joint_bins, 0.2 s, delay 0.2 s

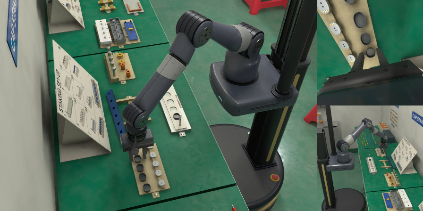R joints -28 63 62 0 54 -63, 567 265 827, 1 0 -100, 100 2 1, 39. Torso joints 526. Base. Camera 698 1082 1925, -18 -68 -71, -97 25 0

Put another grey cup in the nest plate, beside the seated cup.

128 128 128 128 128 128 0 128 128 128 128
